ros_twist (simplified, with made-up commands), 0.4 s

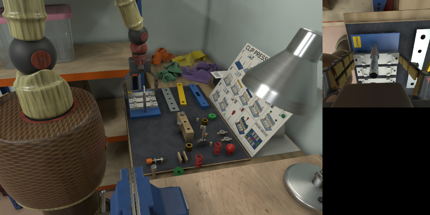R 363 236 0, 0 -1 -100, 100 4 0, 121. Camera 309 -720 551, 13 83 -55, 99 -15 0

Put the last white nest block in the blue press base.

twist: {linear: {x: -0.001, y: 0.000, z: -0.019}, angular: {x: 0.00, y: 0.00, z: 0.00}}
gripper: {position: 0.111}
